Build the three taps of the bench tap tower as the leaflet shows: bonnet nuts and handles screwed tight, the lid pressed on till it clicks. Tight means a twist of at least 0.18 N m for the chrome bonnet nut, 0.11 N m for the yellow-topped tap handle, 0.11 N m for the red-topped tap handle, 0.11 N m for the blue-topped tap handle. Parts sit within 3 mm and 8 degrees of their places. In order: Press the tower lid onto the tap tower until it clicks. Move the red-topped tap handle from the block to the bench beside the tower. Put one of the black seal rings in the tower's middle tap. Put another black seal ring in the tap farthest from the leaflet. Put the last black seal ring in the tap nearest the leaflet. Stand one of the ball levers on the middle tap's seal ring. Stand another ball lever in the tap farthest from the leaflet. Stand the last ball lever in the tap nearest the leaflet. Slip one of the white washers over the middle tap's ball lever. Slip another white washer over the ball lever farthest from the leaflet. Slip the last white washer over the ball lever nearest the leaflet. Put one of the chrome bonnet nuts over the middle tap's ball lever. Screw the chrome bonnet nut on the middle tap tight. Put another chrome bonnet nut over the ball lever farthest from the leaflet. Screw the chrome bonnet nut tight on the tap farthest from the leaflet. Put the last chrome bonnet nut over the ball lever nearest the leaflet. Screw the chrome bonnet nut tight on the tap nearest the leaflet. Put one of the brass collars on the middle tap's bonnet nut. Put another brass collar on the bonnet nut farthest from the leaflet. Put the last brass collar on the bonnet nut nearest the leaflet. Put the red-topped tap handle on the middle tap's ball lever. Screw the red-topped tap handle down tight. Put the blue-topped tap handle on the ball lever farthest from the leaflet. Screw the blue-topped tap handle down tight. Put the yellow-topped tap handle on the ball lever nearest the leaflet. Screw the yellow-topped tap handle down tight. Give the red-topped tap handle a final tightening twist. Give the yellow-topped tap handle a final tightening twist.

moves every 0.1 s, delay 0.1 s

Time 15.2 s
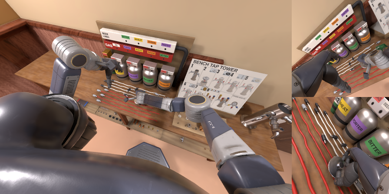C558 R487675355500600500483500599023t516520606i517573607m506544575r490540566l479539560e554589293 L462592340500600500466500406096t515512623i521394624m504394625r487393622l472396602e404597295

hold
hold
hold
R501499500
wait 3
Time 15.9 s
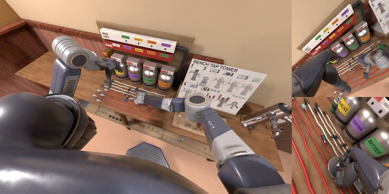C558 R488675355500600500483500599023t516521606i517573607m506544575r490540566l479539560e554589293 L462592340500600500466500406096t515512623i521394624m504394625r487393622l472396602e404597295

Rt501505500i500496500
hold
Ri501496500
Rt500502500i500496501
Ri500496501
Rt500502500i500495500
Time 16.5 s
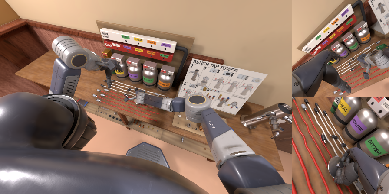C558 R488675355500600500483500599015t517526606i517568608m506544575r490540566l479539560e554589293 L462592340500600500466500406096t515512623i521394624m504394625r487393622l472396602e404597295

Rt501503500i501495500
Rt501503500i501495500
Rt501503500i501495500
Rt500503500i500499500
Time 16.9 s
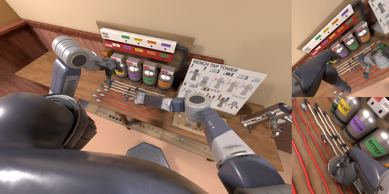C558 R488675355500600500483500599009t518529607i518562608m506544575r490540566l479539560e554589293 L462592340500600500466500406096t515512623i521394624m504394625r487393622l472396602e404597295

Rt500502498i501496497m500500499r500500499l500500499
Rt500507496i501491495m500500497r500500497l501500497
Rt501511494i502488493
Rt501510495m500500497r500500497l501501497
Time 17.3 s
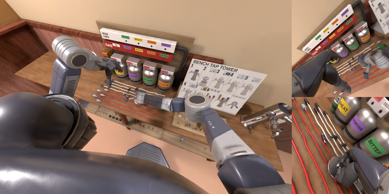C558 R488675355500600500483500599008t518530606i518562608m506544572r490540564l479539557e554589293 L462592340500600500466500406096t515512623i521394624m504394625r487393622l472396602e404597295

R501494498t501512495i503487494m500500497r500500497l501500497
R501487498m500500497r500500497l500500498
R507477497500501500500i502486493m500500497r500500497l500500498
R517466494500502500500
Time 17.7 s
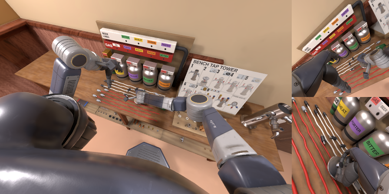C558 R489670354500600500484500599007t518530607i519562609m506544568r490540561l479540555e558587294 L462592340500600500466500406096t515512623i521394624m504394625r487393622l472396602e404597295

R530458491500504500500m500500497r500501497l500501498e540481504
R543457486500505500500e549478500
R551459483500506500500m500500497r500501498l500501498e554480493
R554461482499507500500e552481488
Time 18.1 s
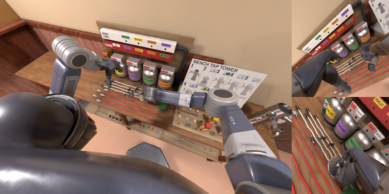C558 R506652349500600501491499600007t518530607i518562608m506544565r490541558l479541552e579579293 L462592340500600500466500406096t515512623i521394624m504394625r487393622l472396602e404597295

R555463482499508500500m500501498r500501498e551480483
R556465482499508500500e548479479
R556467482499508499500e547480474
R557467482499508499500m500501499r499502499l500501499e544479470
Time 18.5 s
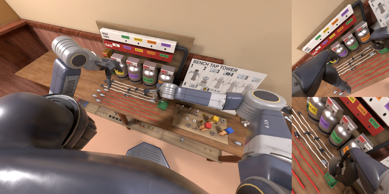C558 R530636342500600501503499600008t518530607i518562608m506545563r490542556l478541551e601570284 L462592340500600500466500406096t515512623i521394624m504394625r487393622l472396602e403597295

R558468481499509500500e542479465
R558469481499509500500e539478461
R558470481499509500500e534478458
R559470481500509500500e531479453
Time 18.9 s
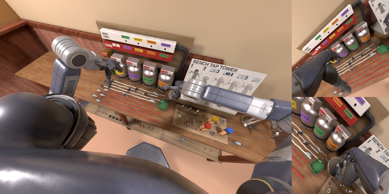C558 R555623334500600500516500599008t518530607i518562608m506545563r490543556l478542551e618561266 L461593340500600500466500406096t515512623i521394624m504394625r487393622l472396602e403598294

R559471481500508500500e527479450
R559472481499508500500e521480448
R560473481499508500500e517482445
R560475481500507500500e512485444
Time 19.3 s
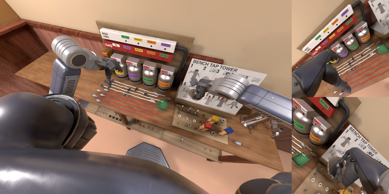C558 R581610326500600500529500596008t518530607i518562608m506545563r490543556l478542551e628552242 L461592340500600500466500406096t515512623i521394624m504394625r487393622l472396602e403597295

R557478482500506500500e506487450
R553482483500504499500e502491456
R543487486500503499500e500496466
R528492491e499498480
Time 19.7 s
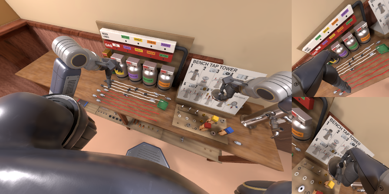C558 R604602319500600500535500594008t518530607i518562608m506545563r490543556l478542551e629548223 L461592340500600500466500406096t515512623i521394624m504394625r487393622l472396602e403598295

R515497495500501500500
hold
hold
hold
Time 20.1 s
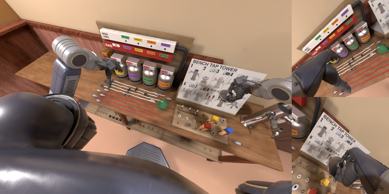C558 R608602318500600500536500593008t518530607i518562608m506545563r490543556l478542551e629548219 L462592340500600500466500406096t515512623i521394624m504394625r487393622l472396602e403598295

hold
hold
R499500499
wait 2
R499499499
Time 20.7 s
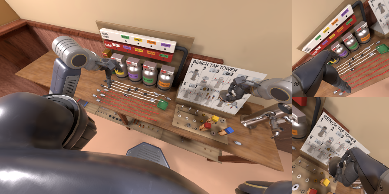C558 R607602318500600500536500593008t518530607i518562608m506545563r490543556l478542551e629548220 L461592340500600500466500406096t515512623i521394624m504394625r487393622l472396602e403598295

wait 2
B500494500
B500484500
B500472499
B500462499
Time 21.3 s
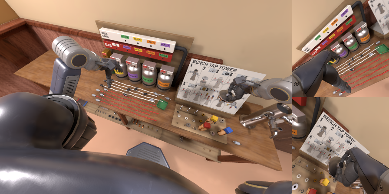C558 R608602318501600500536500593008t518530607i518562608m506545563r490543556l478542551e633548218 L462593340501600499466500406096t515512623i521394624m504394625r487393622l472396602e407597294

B500454499
B500447498
B500441498
R498499499500500500500 B500438499
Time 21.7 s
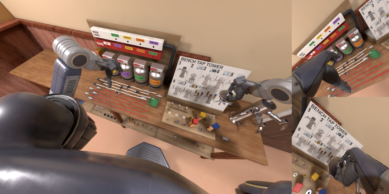C558 R608602318500600500536500593008t518530607i518562608m506545563r490543556l478542551e632548218 L462592340500600500466500406096t515512623i521394624m504394625r487393622l472396602e407597294

B501438499
B501440498
R500499499 B500443498
B500449499
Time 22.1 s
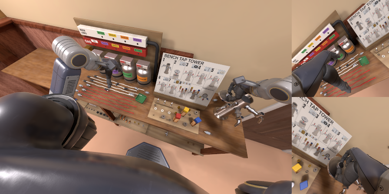C558 R607602318500600500536500593008t518530607i518562608m506545563r490543556l478542551e631548219 L461592340500600500466500406096t515512623i521394624m504394625r487393622l472396602e405598294

B500456499
B500465499
B500475499
Rt500511494 B500486500
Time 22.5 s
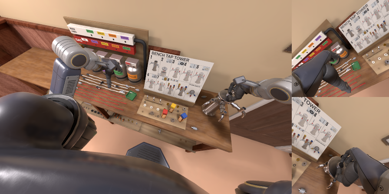C558 R607602318500600500536500593008t518530607i518562608m506545563r490543556l478542551e628548220 L461592340500600500466500406096t515512623i521394624m504394625r487393622l472396602e403598295

hold
hold
hold
hold
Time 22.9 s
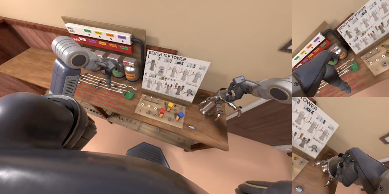C558 R607602318500600500536500593008t518530607i518562608m506545563r490543556l478542551e629548220 L461592340500600500466500406096t515512623i521394624m504394625r487393622l472396602e403598295

hold
R506499502
R510498508
R518501517500499500500
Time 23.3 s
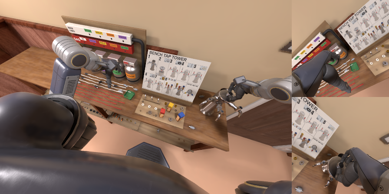C558 R609602319500600500536500593008t518530607i518562608m506545563r490543556l478542551e629548221 L461592340500600500466500406096t515512623i521394624m504394625r487393622l472396602e403598295

R526507525
R531510529500499500500e501508520
R531511527e500507521
R523507520
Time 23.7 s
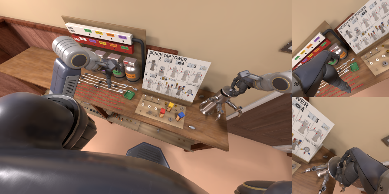C558 R621605330499600500535501594008t518530607i518562608m506545563r490543556l478542551e629552229 L462592340500600500466500406096t515512623i521394624m504394625r487393622l472396602e403598295

R514503512501499499500
hold
R501499500
hold
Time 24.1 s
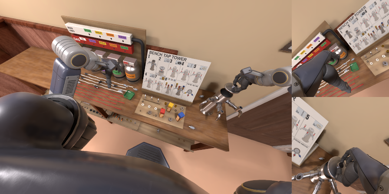C558 R626607335500600500533500594008t518530607i518562608m506545563r490543556l478542551e629554231 L461592340500600500466500406096t515512623i521394624m504394625r487393622l472396602e403597295

R500499499
R499500499
R499506499
R499513499501500501500
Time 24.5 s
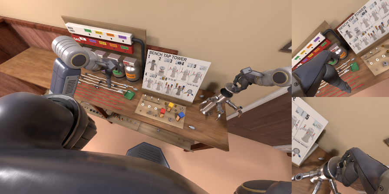C558 R626608335500600500534500594008t518530607i518562608m506545563r490543556l478542551e629554232 L461592340500600500466500406096t515512623i521394624m504394625r487393622l472396602e403597295

R499515499
R500513498501500500500
R499509498
R499506499e500501500
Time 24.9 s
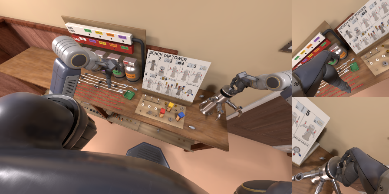C558 R626614335499600501534499594008t518530607i518562608m506545563r490543556l478542551e629558231 L461592340500600500466500406096t515512623i521394624m504394625r487393622l472396602e403597295

R499504499
R499504499
R499505499
R500505499
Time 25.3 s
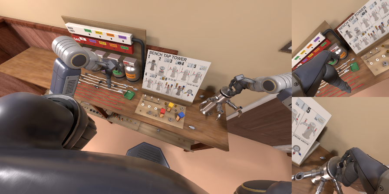C558 R626616335499600501534499594008t518530607i518562608m506545563r490543556l478542551e629559231 L461592340500600500466500406096t515512623i521394624m504394625r487393622l472396602e403598295

hold
hold
hold
R499502499
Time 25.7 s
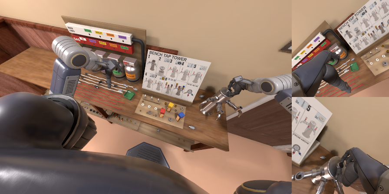C558 R626618335499600502534499594008t518530607i518562608m506545563r490543556l478542551e629560231 L461592340500600500466500406096t515512623i521394624m504394625r487393622l472396602e403598295

R499505499
R500506499
R500509499
R500511499 L500500500
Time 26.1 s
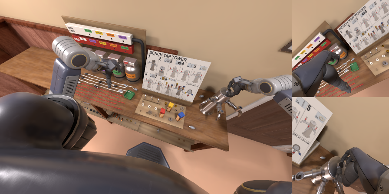C558 R626619335500600502534498594008t518530606i518562608m506545563r490543556l478542551e629561232 L462592340500600500466500406096t515512623i521394624m504394625r487393622l472396602e404598296

R500512499
R500512499
R500513499
hold
hold
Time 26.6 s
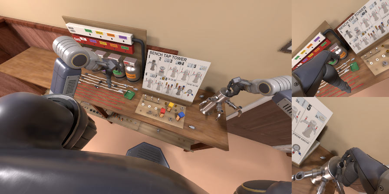C558 R627619336500600503534497594009t518530605i518563607m506545563r490543556l478542551e630561232 L462592341500600500466500406096t515512623i521394624m504394625r487393622l472396602e404598296

Rt500506498i501492497
R501511499t500500501i500499500
R501510500t500498500i500501500
R500504500t500496501i500503500
R500499499t499496500i499505500
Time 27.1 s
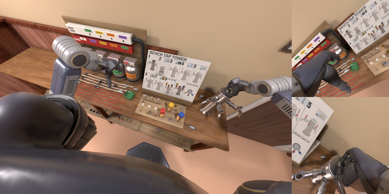C558 R626621335499600502534499594010t518529605i518563607m506545563r490543556l478542551e629562232 L462592341500600500466500406096t515512623i521394624m504394625r487393622l472396602e403597295

R500496498t499493501i499509501m500499503r500499502l500499501
R499493498t499493501m500499506r501496504l501497503
R499492499t499497500r500499505l500499504e500494502
R499494499i500501500m500500506r500499503l501499503e500495502
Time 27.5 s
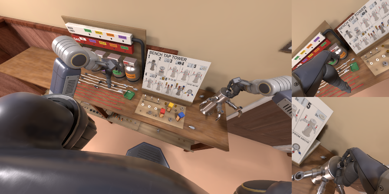C558 R626619335499600502534499594021t517521606i517571608m506544567r490541558l478540553e629561231 L461592340500600500466500406096t515512623i521394624m504394625r487393622l472396602e403597294

Rt500501500m500500505r500501505l501499506e500498502
Rm500499505
hold
R500498499r500500502
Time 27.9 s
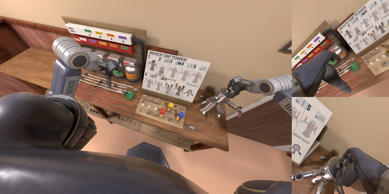C558 R626619335499600502534499594021t517522606i517572608m506544573r490541564l479539559e629560231 L461593340500600500466500406096t515512623i521394624m504394625r487393622l472396602e403598295

R500493499
R499487499499500500500r500499501
R496480498r500499501
R494476498e501485503
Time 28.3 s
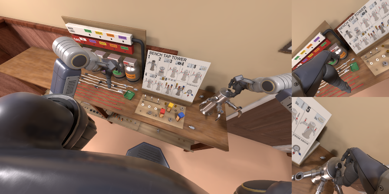C558 R626615335499600501534500594020t517522606i517572608m506543574r490541565l479539559e629558231 L461593340500600500466500406096t515512623i521394624m504394625r487393622l472396602e403598295

R492480498
R490488497
R493495498
hold
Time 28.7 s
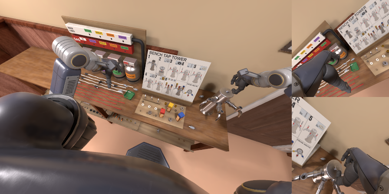C558 R622608334500600501534500594020t517522606i517572608m506543574r490540566l479539559e629554231 L461592340500600500466500406096t515512623i521394624m504394625r487393622l472396602e403598295

hold
hold
Rt500500501i500501502m500500501
Rt501495509i500508511m499501512
R499499499t501483516i501520516m498514534
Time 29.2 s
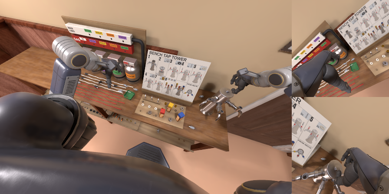C558 R622608334499600501534500594021t517522607i517573609m506543575r490540566l479539559e629554231 L461592340500600500466500406096t515512623i521394624m504394625r487393622l472396602e403598295

Rt501472515i504527513m499544547
Rt501472507i506523505m501557536
Rt498484501i506512500m502546515
Ri503504499m501525501
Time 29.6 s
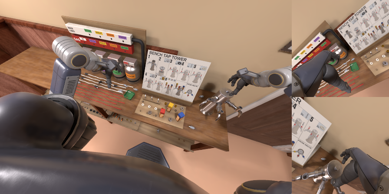C558 R622607334499600501534500594090t518492624i521604625m505591626r490540566l479539559e629554231 L461592340500600500466500406096t515512623i521394624m504394625r487393622l472396602e403598295

Rt497497500
Rm500504500
hold
R499499498t500508501i500493501m500494500
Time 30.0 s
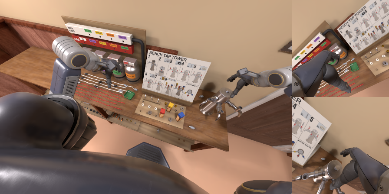C558 R622607334499600501534500594096t515488623i523605624m506607625r490540566l479539559e629554231 L461592340500600500466500406096t515512623i521394624m504394625r487393622l472396602e403598295

R494497498t500514501i500484501m500488500
R486496497t500514501i500485501m500488500
R472500494i500487500m500488500
R458507492t500506500i500488500m500488500e499499508
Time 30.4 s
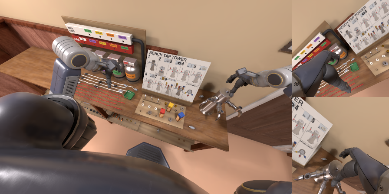C558 R618607333499600501534500594077t515501624i523590625m506595625r490540566l479539559e629553232 L461592340500600500466500406096t515512623i521394624m504394625r487393622l472396602e403598295

R447514490t500501498i500494500m500488500e499500512
R441519489500499500500t500502498i500495500m500490500e498506519
R439522489t500510500i500497500m500495500e496511527
R439523489499499500500t500503500i500498500m500499500
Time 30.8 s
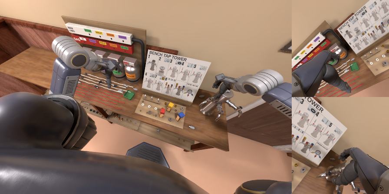C558 R594613330500600501533499594060t515506624i523580625m506581625r490540566l479539559e628555239 L461592340500600500466500406096t515512623i521394624m504394625r487393622l472396602e403598295

R440525489499499500500t500510500i500494500m500496500r500500498l500501499
R441526489500499500500t500504500i500499500m500498500r499500500l500501500
R441526489t500504500e482524542
R441527489500499500500r500500501l500500501e475525545
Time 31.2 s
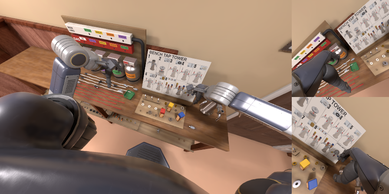C558 R568624325500600500532500595047t515515625i523577625m506578625r490540565l479540559e622565256 L461592340500600500466500406096t515512623i521394624m504394625r487393622l472396602e403597295

R442529489e469527545
R444530489500499500500e465529541
R450528490e464527534
R458526491e467524525
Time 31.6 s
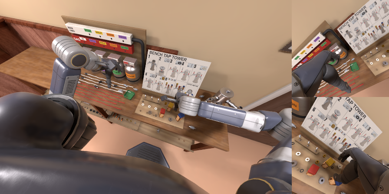C558 R543637321500600500530500595048t515515624i523578625m506578625r490540566l479539560e608577274 L461592340500600500466500406096t515512623i521394624m504394625r487393622l472396602e403597295

R472521494e476518515
R486514496e487512506
R495507498e496504502
hold
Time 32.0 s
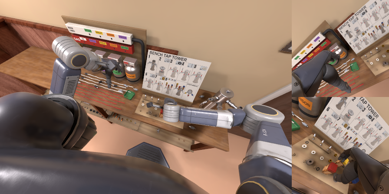C558 R532646319500600500531500595048t515515624i523578625m506578625r490540566l479539560e601583279 L462592340500600500466500406096t515512623i521394624m504394625r487393622l472396602e404598295

hold
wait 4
R501499499
hold
hold
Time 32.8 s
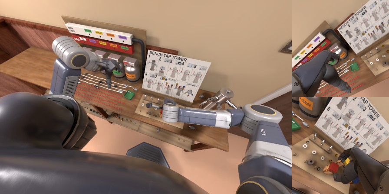C558 R532646319500600500530500595048t515515624i523578625m506578625r490540566l479539560e601583279 L461593340500600500466500406096t515512623i521394624m504394625r487393622l472396602e403598295

R500507499500499500500
R499514500500498500500
R499515500500498500500
R499513500
R499510500500499500500
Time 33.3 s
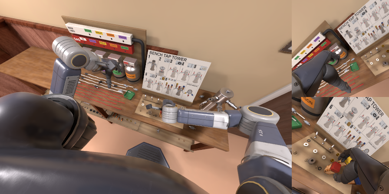C558 R532652320500600500528500596048t515515624i523578625m506578625r490540566l479539560e600585278 L461593340500600500466500406096t515512623i521394624m504394625r487393622l472396602e403598295

R499506499
R501503499
hold
hold
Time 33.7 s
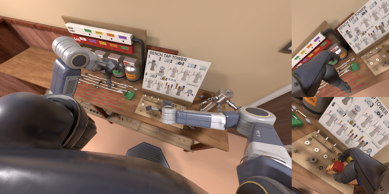C558 R532654320500600500527500596048t515515624i523578625m506578625r490540566l479539560e600586278 L461593340500600500466500406096t515512623i521394624m504394625r487393622l472396602e403598295

R500499499
Rt500504500i500496500m500496500
R499499499t500505500i500495500m500495500
Rt500505500i500495500m500495500
Rt500505500i500495500m500495500
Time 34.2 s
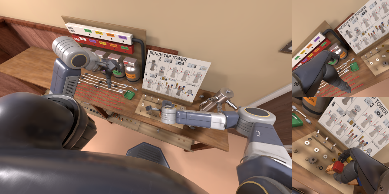C558 R531654320500600500527500596040t515519625i523574625m506574625r490540566l479539560e599586278 L461593340500600500466500406096t515512623i521394624m504394625r487393622l472396602e403598295

Rt500504500i500495500m500495500
Rt500504500i500495500m500495500
Rt500505500i500495500m500495500
Rt500502500i500495500m500495500
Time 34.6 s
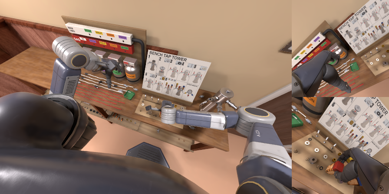C558 R531654320500600500527500596030t515523625i523568625m506568625r490540566l479539560e599586278 L461593340500600500466500406096t515512623i521394624m504394625r487393622l472396602e403598295

Rt500504499i500498499m500498499
Rt501512497i500496499m500496498r500500498l500500498
Rt502520495i499493498m500493497r500500497
R500500499t502521494i499491497m500491496l501500497
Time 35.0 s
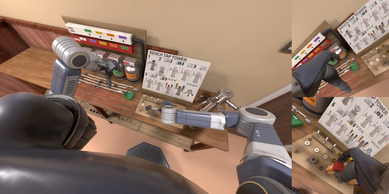C558 R531654320500600500527500596028t515524624i524567625m506567625r490540565l478539559e599586278 L461593340500600500466500406096t515512623i521394624m504394625r487393622l472396602e403598295

R500498499i499489497m500490496r500500497
R500492498r500500497l501501498e502494503
R501484496r500500497l500500498
R503479485r500500497l500500498
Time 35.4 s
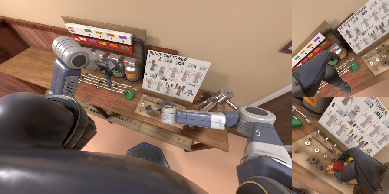C558 R531652320500600500527500596027t516525624i524567625m507567625r490540561l479540556e600584279 L461592340500600500466500406096t515512623i521394624m504394625r487393622l472396602e403598295

R507478472
R522480461m499490497r500501497l500501498e526489481
R539485455e539483466
R550493456e548475452
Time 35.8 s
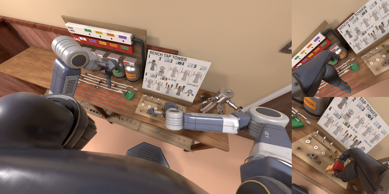C558 R538643307500600500527500596027t516525624i524567625m506567625r490541558l479540553e611580269 L462592340500600500466500406096t515512623i521394624m504394625r487393622l472396602e404598295

R556500460500500500500r500501499l500501498e547466441
R560504464e542456431
R562508468e532450425
R562512474r499501499e519454422
